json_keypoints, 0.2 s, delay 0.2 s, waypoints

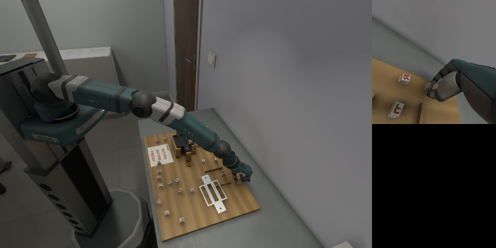R 810 87 39, 0 -3 -100, 99 14 0, 5, tips 15 32 124, 15 61 125, 7 44 73. Base. Camera 667 -475 773, -17 77 -61, 98 22 1
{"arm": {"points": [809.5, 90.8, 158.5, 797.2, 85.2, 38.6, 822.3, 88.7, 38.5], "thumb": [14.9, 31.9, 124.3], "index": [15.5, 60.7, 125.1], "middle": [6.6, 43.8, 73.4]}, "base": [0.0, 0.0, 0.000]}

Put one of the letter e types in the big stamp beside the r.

{"arm": {"points": [786.7, 104.3, 176.0, 777.7, 98.8, 56.1, 797.5, 101.7, 56.1], "thumb": [15.0, 34.8, 123.7], "index": [15.3, 58.8, 124.5], "middle": [6.6, 44.0, 71.6]}, "base": [0.2, 0.0, 0.001]}
